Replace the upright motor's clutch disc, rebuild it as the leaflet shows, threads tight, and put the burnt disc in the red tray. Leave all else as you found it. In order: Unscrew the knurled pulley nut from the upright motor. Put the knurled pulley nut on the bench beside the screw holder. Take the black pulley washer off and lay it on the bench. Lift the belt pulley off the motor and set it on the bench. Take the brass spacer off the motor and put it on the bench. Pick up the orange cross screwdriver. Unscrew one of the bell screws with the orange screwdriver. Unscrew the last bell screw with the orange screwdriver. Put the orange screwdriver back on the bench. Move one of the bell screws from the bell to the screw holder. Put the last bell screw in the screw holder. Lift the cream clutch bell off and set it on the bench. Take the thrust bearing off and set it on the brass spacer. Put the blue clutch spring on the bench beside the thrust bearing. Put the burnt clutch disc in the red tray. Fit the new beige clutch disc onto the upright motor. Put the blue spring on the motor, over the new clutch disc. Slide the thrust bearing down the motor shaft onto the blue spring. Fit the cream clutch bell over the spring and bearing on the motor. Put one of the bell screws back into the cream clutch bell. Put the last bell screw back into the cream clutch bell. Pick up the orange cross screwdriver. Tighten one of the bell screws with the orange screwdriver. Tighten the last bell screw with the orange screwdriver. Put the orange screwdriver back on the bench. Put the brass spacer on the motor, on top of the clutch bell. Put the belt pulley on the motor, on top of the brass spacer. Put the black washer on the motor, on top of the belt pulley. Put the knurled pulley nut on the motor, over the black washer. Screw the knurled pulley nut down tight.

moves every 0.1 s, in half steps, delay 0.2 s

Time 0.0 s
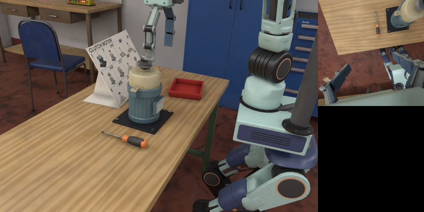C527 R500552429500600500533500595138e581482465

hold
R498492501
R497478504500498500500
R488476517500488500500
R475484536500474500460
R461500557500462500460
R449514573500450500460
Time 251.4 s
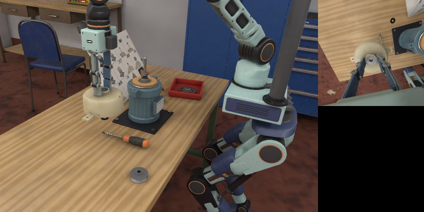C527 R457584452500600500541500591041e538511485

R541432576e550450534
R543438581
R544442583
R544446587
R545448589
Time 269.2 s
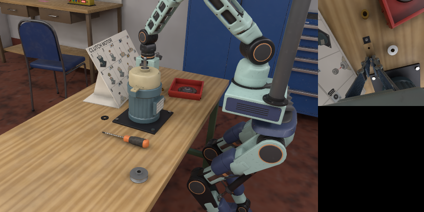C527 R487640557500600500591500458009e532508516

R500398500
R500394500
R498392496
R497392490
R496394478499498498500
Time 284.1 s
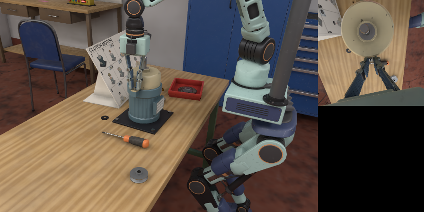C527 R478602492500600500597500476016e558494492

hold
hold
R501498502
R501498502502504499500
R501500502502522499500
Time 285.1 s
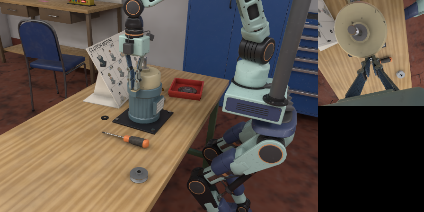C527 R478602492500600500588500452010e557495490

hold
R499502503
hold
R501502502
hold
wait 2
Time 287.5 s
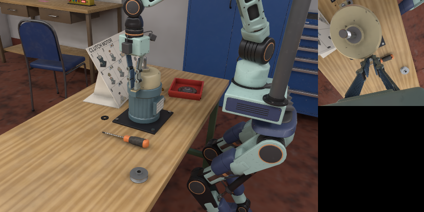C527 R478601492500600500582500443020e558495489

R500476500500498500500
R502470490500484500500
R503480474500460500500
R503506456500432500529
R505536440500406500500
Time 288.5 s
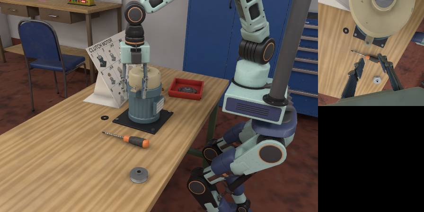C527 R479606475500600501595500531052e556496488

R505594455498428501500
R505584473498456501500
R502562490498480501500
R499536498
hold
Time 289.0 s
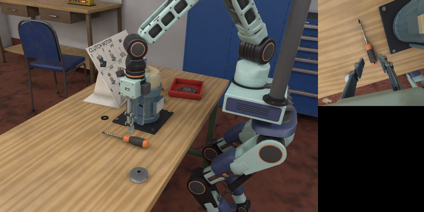C527 R481629461500600501546499589052e547505483

R500502500
hold
hold
R505512502500498500500
R510526502500496500500
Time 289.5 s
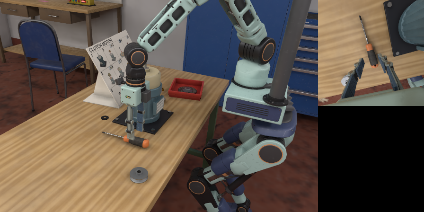C527 R481634461500600500544500590052e545507482

R510542502
R504550500
R501540502
R500520500
R500506500
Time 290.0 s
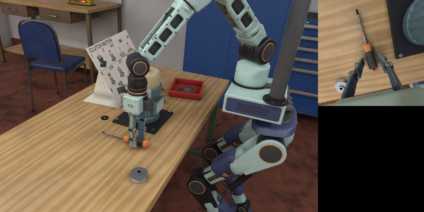C527 R483643461500600500542500591052e542510481

hold
R500500500
R500500500500500500460
R500500500500500500460
R500500500500500500460
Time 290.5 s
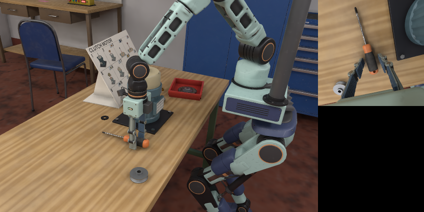C527 R483645461500600500542500591052e541512480

R500500500500500500460
R500500500500500500490
R500500500500500500490
R500500500500500500490
hold
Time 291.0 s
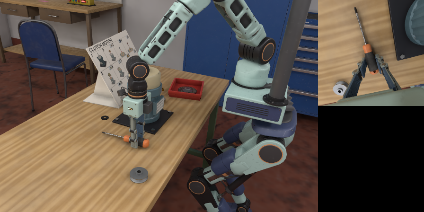C527 R483645461500600500542500591032e541512480

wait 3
R500484500
R500466500
R499436498
R499412498499496498500
R497398499498476492500
R496396500497450484500
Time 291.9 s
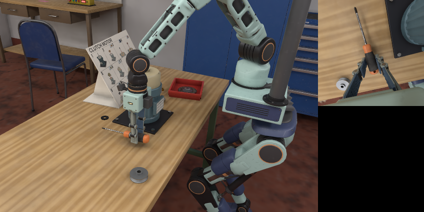C527 R483637461500600500542500591032e544508482

R493412499496426473500
R490428498497408466500e455534508
R489444496504398462500
R491454495511398464500
R492462497520398464500
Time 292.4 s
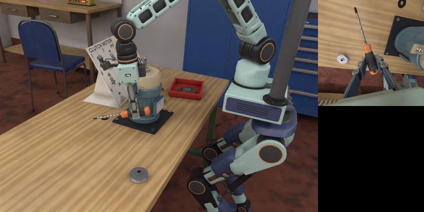C527 R481612461517598502491499600032e542505489

R493468495527400465500
R495476494536404469500
R497484495545404474500
R497490495551406482500
R497494495557408490500
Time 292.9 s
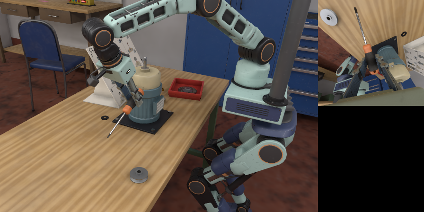C527 R479601460527585546415499552032e532526475

R498496496560408500500
R498496496560408509500
R499496498556408520500
R499502498553412528500
R500522500553426537500
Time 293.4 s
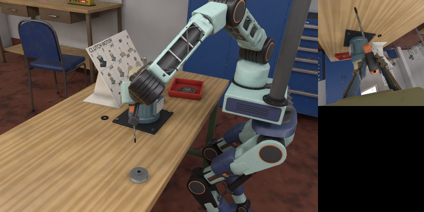C527 R479599459472545585405499469032e549525457

R500542500549442543500
R501548497539464539500
R502540499525482530500
R501524502512494516500
hold
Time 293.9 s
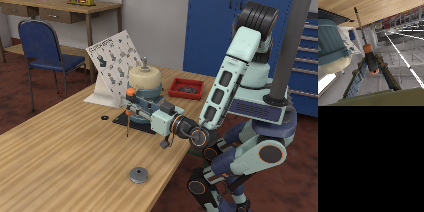C527 R479606459420489559441500420032e566535442

hold
hold
R498510501
R498518501
R500522500
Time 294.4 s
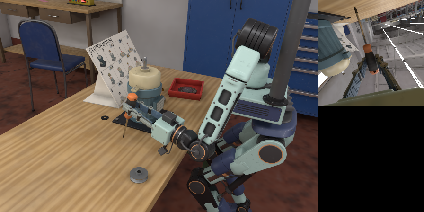C527 R479609459420480556443500418032e566543439

R500522500
R500514500
R498508501497500495500
R498508501488500479500
R500506500475500461500
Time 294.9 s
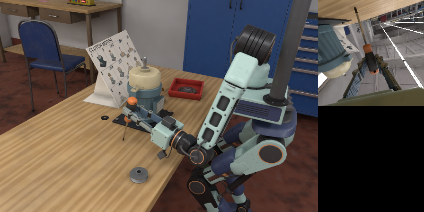C527 R479613459420479556443500418032e565547438

R502506499461500446500
R500506500453500438500
R499506498451500435500
R499506498451498435500
R499508498451498435500
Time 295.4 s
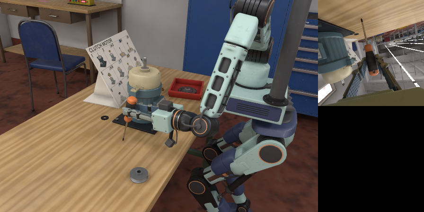C527 R478612460421522557442501419032e563520452

R500508500452498437500
R497510499454498436500
R496510502454500436500
R495512504457500443500
R495512504465498455500
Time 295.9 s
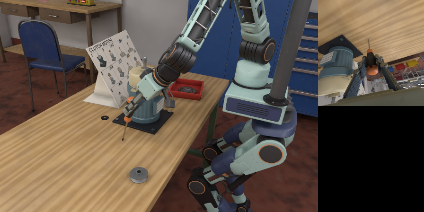C527 R478610459453581534443501418031e557498485

R496500502477498471500
R497486499489500486500
R501462497489500486500
R498442501485500478500
R496448502484500476500
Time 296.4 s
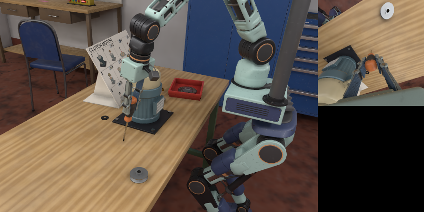C527 R477609460484598511443500418031e548497500

R497464499487500482500
R501482497493500490500
hold
R500500500
hold
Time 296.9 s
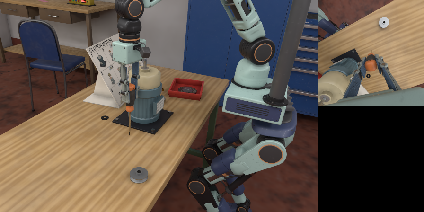C527 R477598460500600500443500418031e545498506

R501498502
R501486502
R499468503
R500440509500496500500
R501418520500490500500
R503410539500482500500
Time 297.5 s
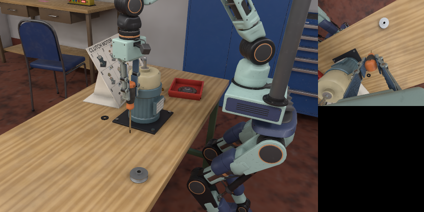C527 R477594460500600500443501418031e546497507

R502414555500474500500
R503422567499468498500
R504426573499464498500
R504430578501464497500
R503432576501464497500
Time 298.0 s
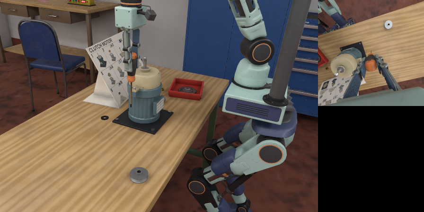C527 R477572472500600500460500408031e554492513

R503446565502468499500
R502462550500476500500
R500486529500484500500
R500508513
R500512504502498499500
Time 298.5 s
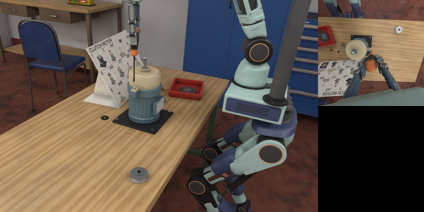C527 R478556490501600500489500401031e560489520

hold
R500500500
hold
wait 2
R500522500
R501540502
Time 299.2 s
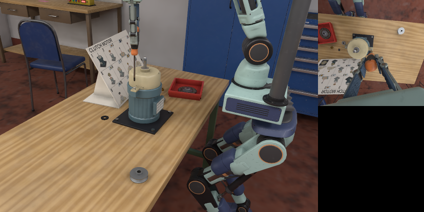C527 R478557492502600501492501400031e560489520

R501540502e505498496
R500528500498508501500
R499516498500548500500
R497514499502590499500
R497512499500610500500
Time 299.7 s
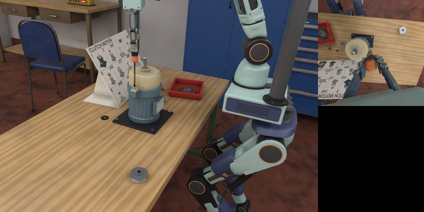C527 R478564492501600500490500400031e560488520

R499512498500616500500
R497512499502616499500
R497512499502618499500
R496512502500616500500
R496512502500616500500
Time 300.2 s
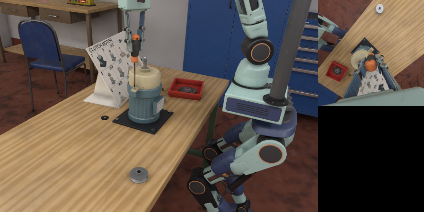C527 R478564492501600499412500452031e561488517

R496512502502618499500
R496512500502616499500
R496512502502616499500
R497512504502618499500
R499512503502618499500
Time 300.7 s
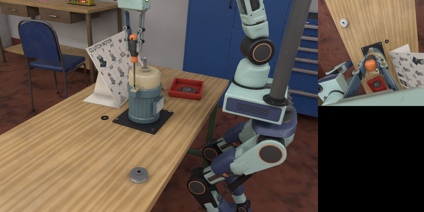C527 R478564492499600498416500555031e562488515

R499512503502618499500
R499512503502616499500
R499512503502618499500
R502512504502618499500
R502512504502616499500
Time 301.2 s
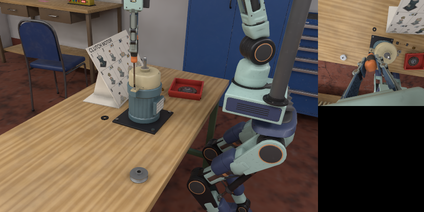C527 R477564492499600499510501600031e563487512

R501512502502616499500
R501512502502616499500
R503512501502616499500
R503512501502616499500
R502512499502616499500
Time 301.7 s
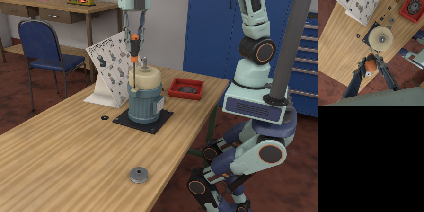C527 R478564493499600501593501538031e564487509

R500512500502608499500
R500512500502568499500
hold
R500512500502506499500
hold
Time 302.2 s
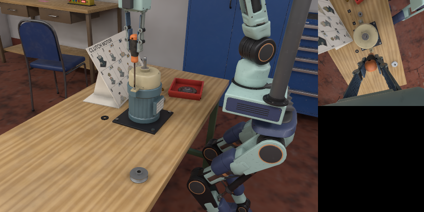C527 R478564493500600501586501448031e564488507

hold
R498500501
R498490501501492497500
R499488503500452500500
R500492500498410501500
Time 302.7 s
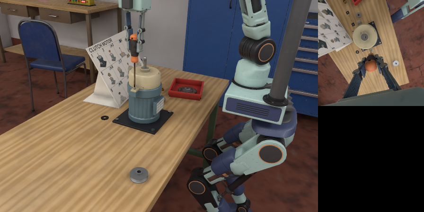C527 R478564492500600501584501446031e564488507

R498498501500392500500
R497500499500388500500
R497500499500388500500
R498498501500386500500e502500504
R499500498500386500500
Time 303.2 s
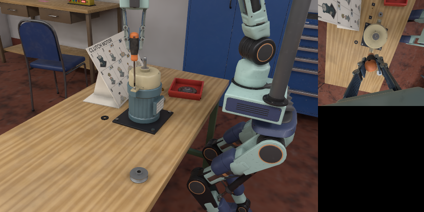C527 R478563493499600501598500520031e564487509

R499500498500386500500
R500500500500386500500
R499500498499384498500
R498500496499386498500
R499500498500388500500
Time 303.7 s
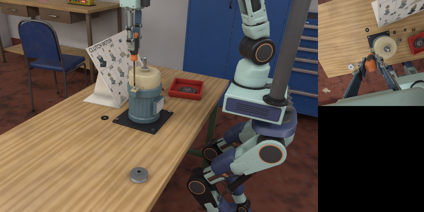C527 R477563493498600500529500596031e564487511

R502500499500386500500
R502498499500386500500
R501500497498386501500
R501500497498386501500
R502500499500386500500
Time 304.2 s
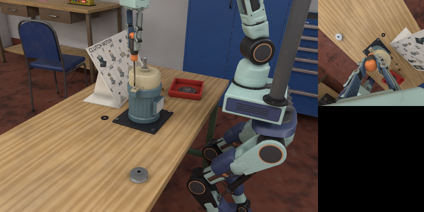C527 R477563492499600499430500571031e563487514

R502500499500386500500
R502500499500386500500
R503498501500388500500
R503500501500386500500
R503502501500396500500
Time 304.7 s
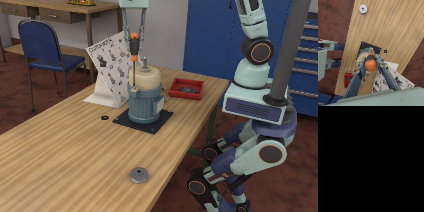C527 R478563492501600499404500472031e561488517

R501510502500434500500
R500518500500484500500
R499516498500542500500
R499510498500590500500
R497510499500612500500
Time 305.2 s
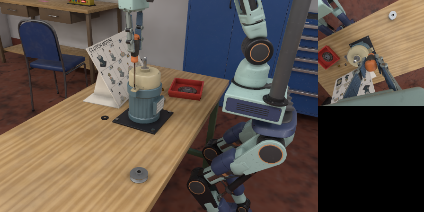C527 R478564492501600500445500417031e561488519

R497510499500614500500
R497510499500616500500
R496510500500618500500
R496510502500616500500
R496510502502614499500
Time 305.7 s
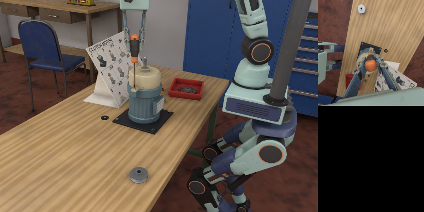C527 R478564492500600498400500497031e562488516

R498510501502616499500
R499510503502616499500
R499510503500616500500e507498483
R499510503502618499500
R499510503502616499500
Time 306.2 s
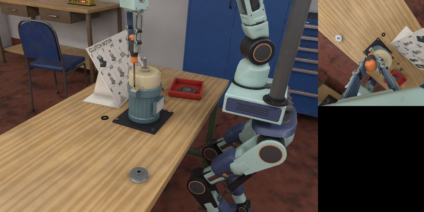C527 R477564492499600499450501586030e563488514

R499510503502616499500
R502510504502618499500
R501510502502616499500
R501510502502616499500
R501510502502616499500
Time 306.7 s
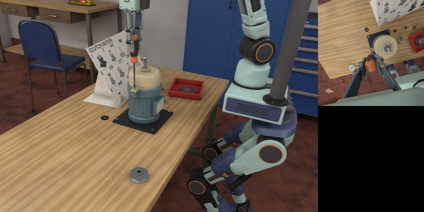C527 R477564492499600500553501585030e564487510

R503510501502616499500
R503510501502616499500
R503510501502616499500
R502510499502606499500
R502510499502568499500
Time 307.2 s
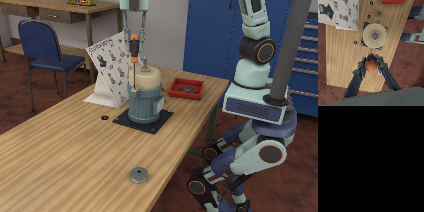C527 R478564493499600501600501495030e564488508

R500510500502528499500
hold
hold
R500500500
R500490500500494500500
